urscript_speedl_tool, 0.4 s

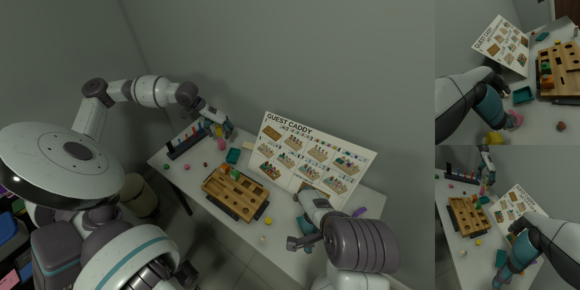R 172 600 210, -1 100 0, 10 0 99, 119, tips 21 -14 152, 30 130 154, 6 130 155. L -86 689 682, -2 100 1, -99 -2 16, 59, tips 22 -18 153, 33 -97 155, 9 -98 155. Camera 1634, -10 74 66, 99 13 0

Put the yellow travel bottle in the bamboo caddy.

speedl(in_tool([0.000, 0.000, 0.000, 0.00, 0.00, 0.00]), a=5) # right
rq_move(0) # right
set_thumb([0.000, 0.000, 0.000]) # right
set_index([0.000, 0.000, 0.000]) # right
set_middle([0.000, 0.000, 0.000]) # right
speedl(in_tool([-0.112, 0.021, 0.012, 0.00, 0.02, -1.56]), a=5) # left
rq_move(129) # left
set_thumb([0.000, 0.000, 0.000]) # left
set_index([0.000, 0.000, 0.000]) # left
set_middle([0.000, 0.000, 0.000]) # left
